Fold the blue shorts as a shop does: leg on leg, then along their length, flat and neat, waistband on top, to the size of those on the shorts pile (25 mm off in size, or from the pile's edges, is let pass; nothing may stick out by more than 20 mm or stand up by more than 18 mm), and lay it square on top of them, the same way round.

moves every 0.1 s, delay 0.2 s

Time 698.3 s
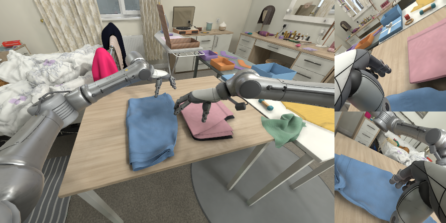C540 R524593352474596505406474521104t509490633i525612635m506612635r488613631e631541294 L498597409514599510420517443104t509510633i525390636m506388635r489387631e406571333

B459479539
B451474547
B446471553
B442469557
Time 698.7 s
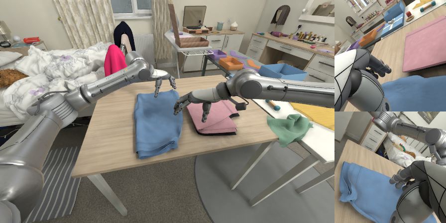C540 R524593352474596505406474521104t509490633i525612635m506612635r488613631e631540293 L498597408514599510420517443104t509510633i525390636m506388635r489387631e405571333

B441468557
B442468556
B446470553
B452474548
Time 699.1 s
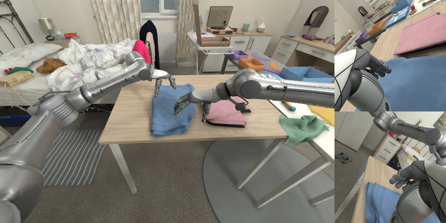C540 R524593352474597505406474521104t509490633i525612635m506612635r488613631e631541294 L498597409514599510420517443104t509510633i525390636m506388635r489387631e406572333

B459478541
B467483532
B478489522
B489495511
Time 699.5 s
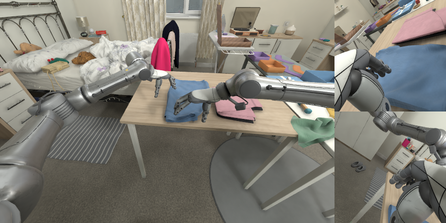C540 R524593353474596505406474521104t509490633i525612635m506612635r488613631e631541295 L498597410514598510420517443104t509510633i525390636m506388635r489387631e406572334

hold
hold
hold
hold
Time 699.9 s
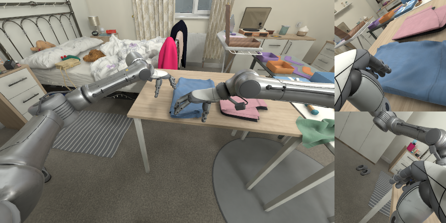C540 R524593353474596505406474521104t509490633i525612635m506612635r488613631e631541295 L498597410514599510420517443104t509510633i525390636m506388635r489387631e406572334

hold
hold
hold
hold
